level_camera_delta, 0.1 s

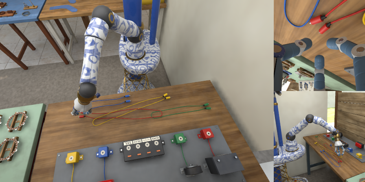R -341 678 279, -46 88 -3, 24 9 -97, 28, tips 0 -22 146, 19 11 147, -19 11 147. Base. Camera 764, -2 85 52, 100 2 0

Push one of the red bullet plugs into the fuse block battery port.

R485525495500500500499t500501500i500500499m500500499 B500500500
